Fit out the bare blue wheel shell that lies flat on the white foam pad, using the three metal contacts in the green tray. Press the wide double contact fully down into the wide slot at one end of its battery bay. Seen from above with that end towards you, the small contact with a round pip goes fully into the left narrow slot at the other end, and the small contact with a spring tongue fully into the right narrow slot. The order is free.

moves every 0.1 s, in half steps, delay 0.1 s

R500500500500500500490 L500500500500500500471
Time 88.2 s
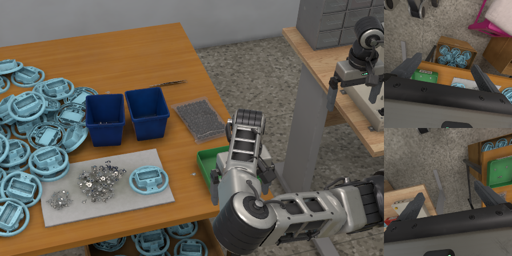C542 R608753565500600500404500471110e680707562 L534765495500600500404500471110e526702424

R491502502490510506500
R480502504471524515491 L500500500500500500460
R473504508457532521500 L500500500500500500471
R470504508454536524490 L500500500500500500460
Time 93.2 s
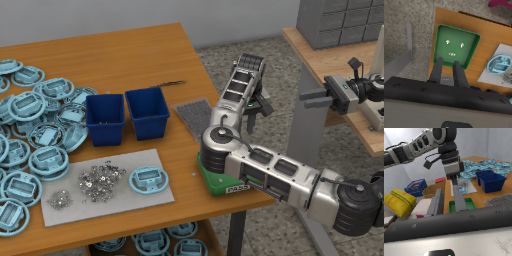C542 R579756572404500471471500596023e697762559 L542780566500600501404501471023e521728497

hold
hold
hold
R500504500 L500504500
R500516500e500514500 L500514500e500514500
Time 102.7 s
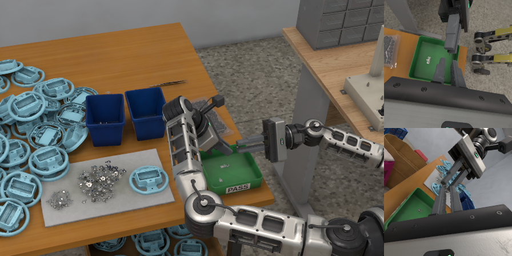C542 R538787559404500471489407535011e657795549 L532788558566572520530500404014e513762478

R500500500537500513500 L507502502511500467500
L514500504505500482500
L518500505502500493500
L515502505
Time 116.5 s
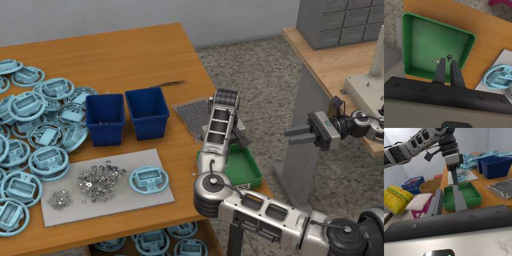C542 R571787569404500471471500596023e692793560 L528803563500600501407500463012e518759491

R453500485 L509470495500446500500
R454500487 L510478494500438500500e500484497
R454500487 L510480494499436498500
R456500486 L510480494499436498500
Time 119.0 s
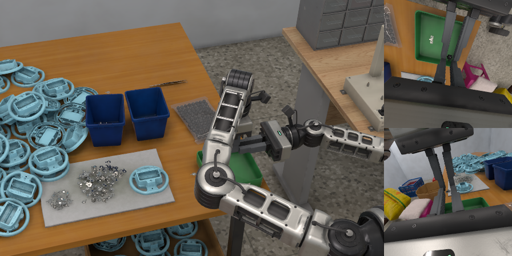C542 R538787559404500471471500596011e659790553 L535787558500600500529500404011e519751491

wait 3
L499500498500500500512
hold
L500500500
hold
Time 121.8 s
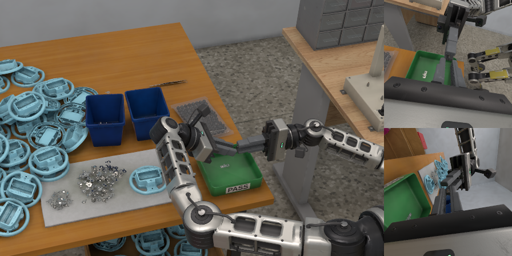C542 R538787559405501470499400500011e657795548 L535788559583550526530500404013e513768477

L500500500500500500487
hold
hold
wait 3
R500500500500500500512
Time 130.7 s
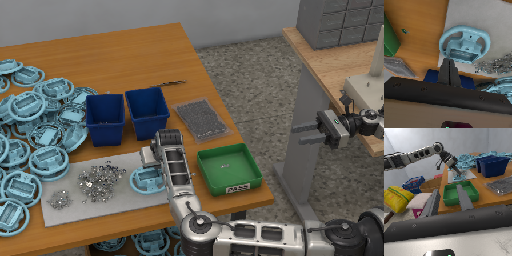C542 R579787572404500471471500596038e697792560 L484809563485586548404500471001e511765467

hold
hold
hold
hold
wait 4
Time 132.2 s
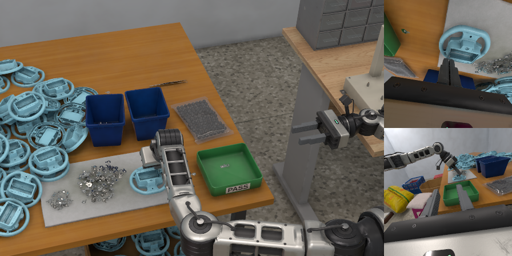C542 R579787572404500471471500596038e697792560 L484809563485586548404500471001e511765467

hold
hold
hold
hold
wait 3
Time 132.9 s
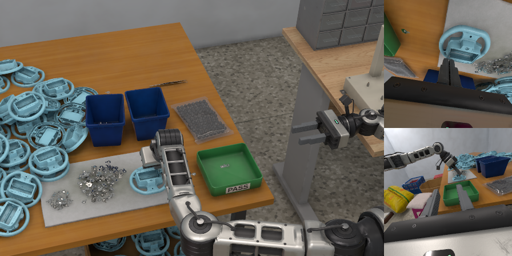C542 R579787572404500471471500596038e697792560 L484809563485586548404500471001e511765467

hold
hold
hold
hold
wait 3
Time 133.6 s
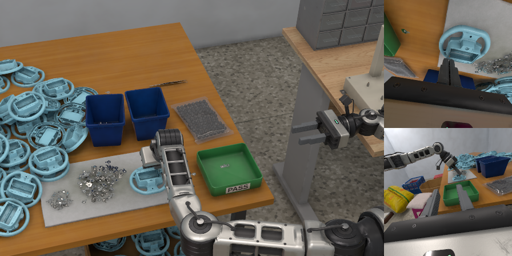C542 R579787572404500471471500596038e697792560 L484809563485586548404500471001e511765467

hold
hold
hold
hold
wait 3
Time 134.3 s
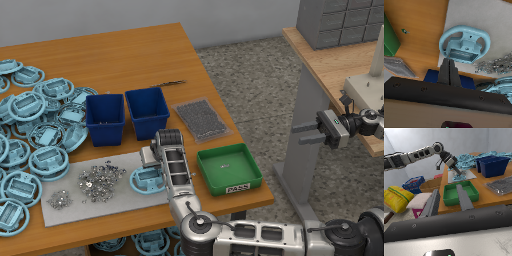C542 R579787572404500471471500596038e697792560 L484809563485586548404500471001e511765467

hold
hold
hold
hold
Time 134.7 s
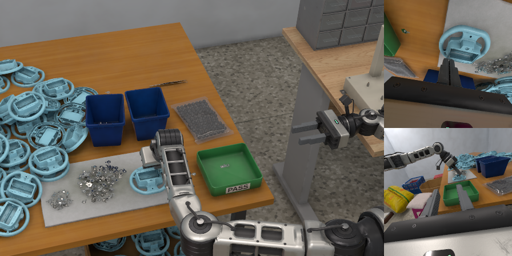C542 R579787572404500471471500596038e697792560 L484809563485586548404500471001e511765467

hold
hold
hold
hold
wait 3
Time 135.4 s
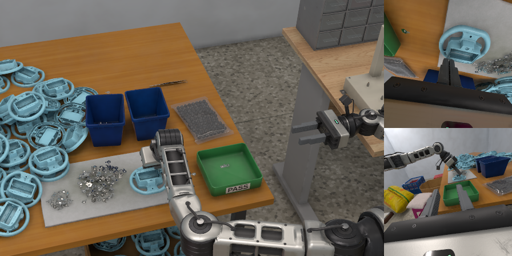C542 R579787572404500471471500596038e697792560 L484809563485586548404500471001e511765467

hold
hold
hold
hold
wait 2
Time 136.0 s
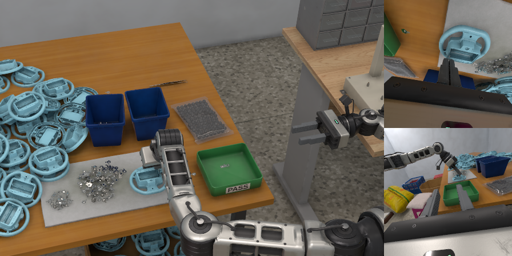C542 R579787572404500471471500596038e697792560 L484809563485586548404500471001e511765467

hold
hold
hold
hold
hold
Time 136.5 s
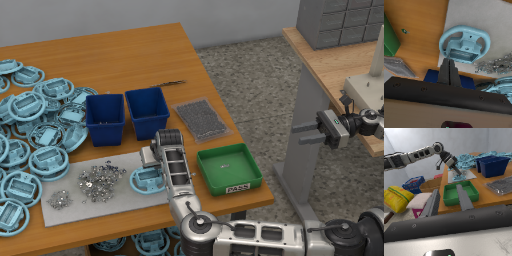C542 R579787572404500471471500596038e697792560 L484809563485586548404500471001e511765467

L500504500
L501506502
hold
hold
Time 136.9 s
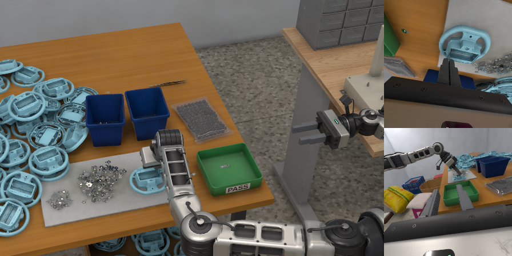C542 R579786572404500471471500596038e697792560 L485809563485586548404500471001e511765467

hold
hold
hold
hold
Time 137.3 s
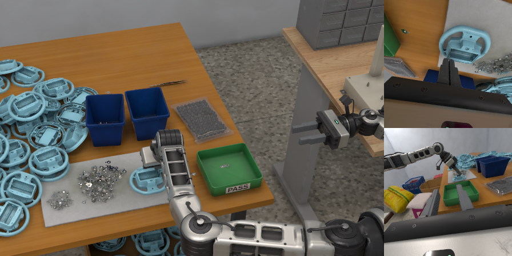C542 R579787572404500471471500596038e697792560 L485809563485586548404500471001e511765467

hold
hold
hold
L500502500
L500500500
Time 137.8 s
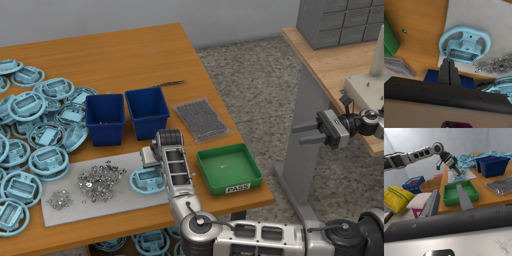C542 R579787572404500471471500596038e697792560 L485809563485586548404500471001e511765467

hold
hold
L501500502
hold
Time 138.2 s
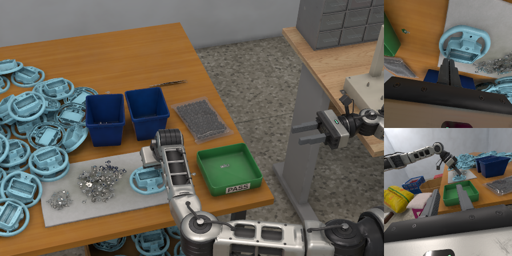C542 R579787572404500471471500596038e697792560 L485809563485586548404500471001e511765467

hold
hold
hold
hold
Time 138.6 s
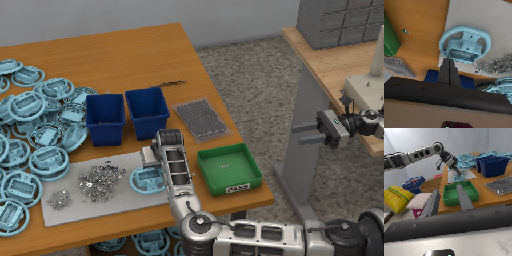C542 R579787572404500471471500596038e697792560 L485809563485586548404500471001e511765467

hold
L500502500
L500504500
L500504500
hold
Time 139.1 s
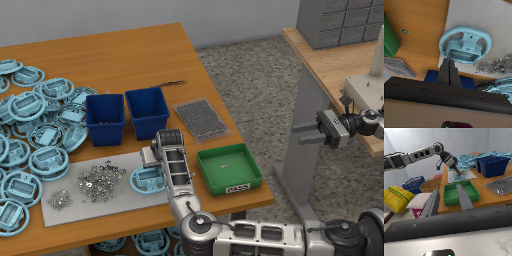C542 R579787572404500471471500596038e697792560 L485809563485586548404500471001e511765467

hold
L500516500
L500528500
L500520500
L499512498
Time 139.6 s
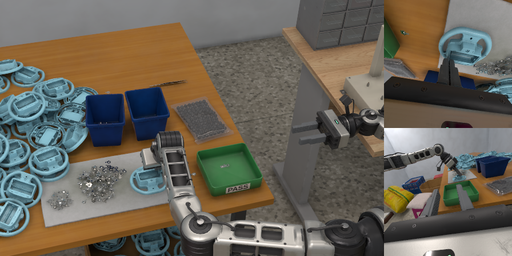C542 R579786572404500471471500596038e697792560 L485811563485586549404500471001e511765466

L499508498
L499504498
hold
hold
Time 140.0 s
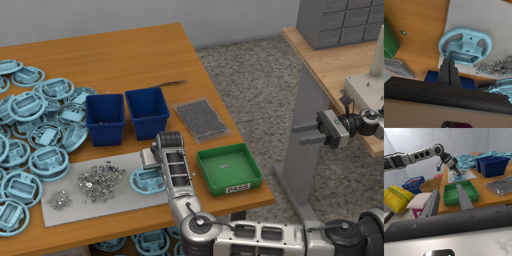C542 R579787572404500471471500596038e697792560 L485811563485586549404500471001e511765467

hold
hold
hold
hold
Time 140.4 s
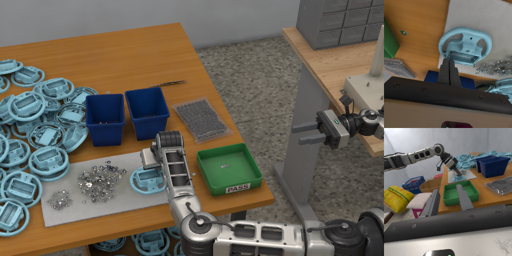C542 R579787572404500471471500596038e697792560 L485810563485586549404500471001e511765467

hold
hold
hold
hold
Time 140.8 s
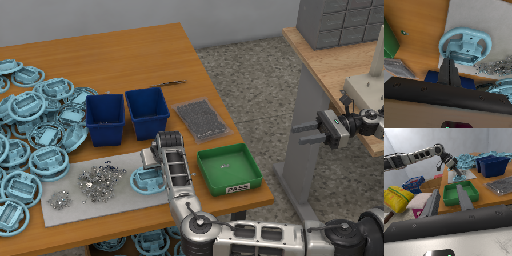C542 R579787572404500471471500596038e697792560 L485810563485586549404500471001e511765467

hold
hold
hold
hold
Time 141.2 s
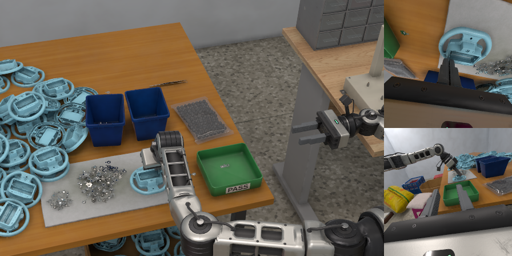C542 R579787572404500471471500596038e697792560 L485810563485586549404500471001e511765467

hold
hold
hold
hold
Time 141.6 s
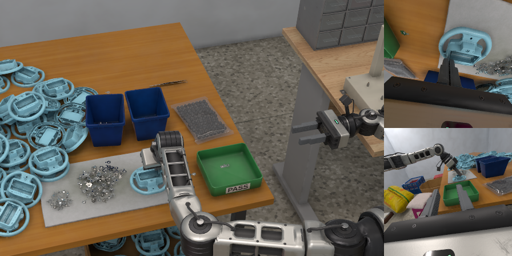C542 R579787572404500471471500596038e697792560 L485810563485586549404500471001e511765467

hold
hold
hold
hold
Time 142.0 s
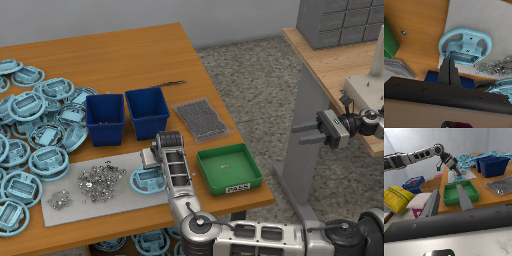C542 R579787572404500471471500596038e697792560 L485810563485586549404500471001e511765467

hold
hold
hold
hold
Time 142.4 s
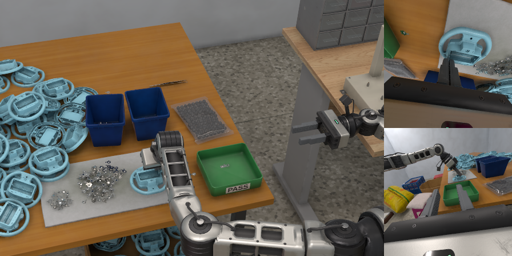C542 R579787572404500471471500596038e697792560 L485810563485586549404500471001e511765467

hold
hold
hold
hold
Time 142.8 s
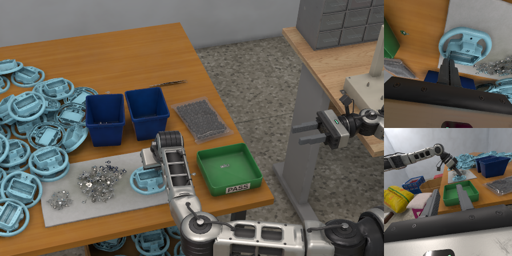C542 R579787572404500471471500596038e697792560 L485810563485586549404500471001e511765467

hold
hold
hold
hold
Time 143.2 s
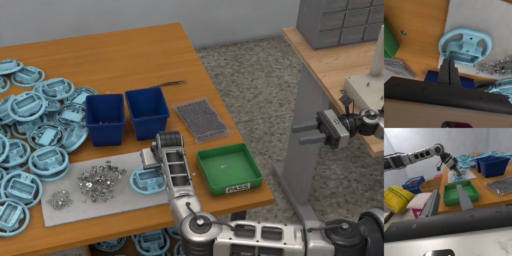C542 R579787572404500471471500596038e697792560 L485810563485586549404500471001e511765467

hold
hold
hold
hold
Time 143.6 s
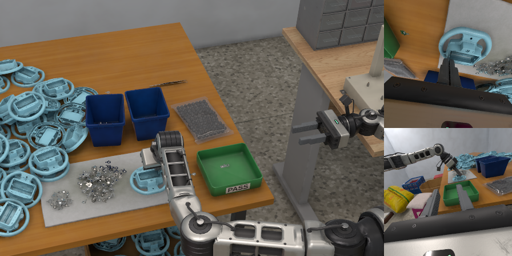C542 R579787572404500471471500596038e697792560 L485810563485586549404500471001e511765467

hold
hold
hold
hold
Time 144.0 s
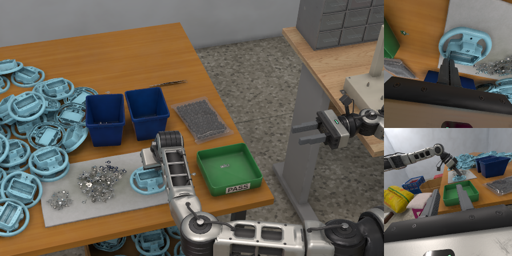C542 R579787572404500471471500596038e697792560 L485810563485586549404500471001e511765467

hold
hold
hold
hold
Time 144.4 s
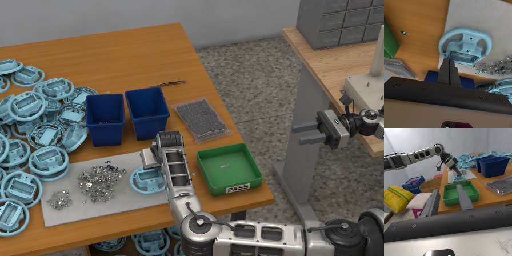C542 R579787572404500471471500596038e697792560 L485810563485586549404500471001e511765467

L499502498501500492500
L499498498504500483500
L496498498506500476500
L496498498508500472500
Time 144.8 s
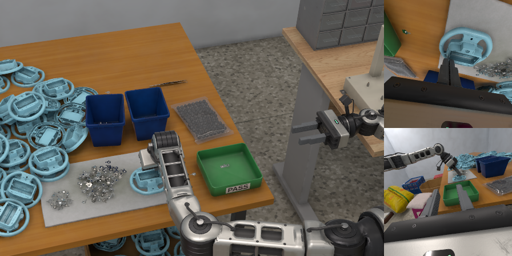C542 R579787572404500471471500596038e697792560 L485810563492586550405508471001e511766467

L497500500507500481500
L500500500502500496500
L501500502496500511500
L504500502494500524500
